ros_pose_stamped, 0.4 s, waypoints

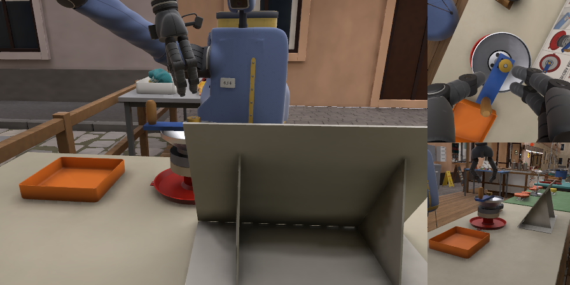R 733 -81 1065, 4 22 -97, 87 48 15, 41, tips 0 -33 176, 15 30 177, -15 30 177. Base. Camera 1488 136 1185, -93 -17 -32, -18 98 0
pose: {position: {x: 0.7332, y: -0.0814, z: 1.0648}, orientation: {x: -0.499, y: -0.859, z: -0.108, w: 0.038}}
gripper: {position: 0.0408}
thumb: {thumb_x: 0.0000, thumb_y: -0.0330, thumb_z: 0.1756}
index: {index_x: 0.0152, index_y: 0.0303, index_z: 0.1775}
middle: {middle_x: -0.0152, middle_y: 0.0303, middle_z: 0.1775}
base: {forward: 0.0000, left: 0.0000, turn_left: 0.000}

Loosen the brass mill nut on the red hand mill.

pose: {position: {x: 0.7505, y: -0.0502, z: 1.0485}, orientation: {x: -0.422, y: -0.906, z: -0.004, w: 0.003}}
gripper: {position: 0.0460}
thumb: {thumb_x: 0.0000, thumb_y: -0.0353, thumb_z: 0.1763}
index: {index_x: 0.0152, index_y: 0.0333, index_z: 0.1777}
middle: {middle_x: -0.0152, middle_y: 0.0333, middle_z: 0.1777}
base: {forward: -0.0001, left: 0.0001, turn_left: 0.000}
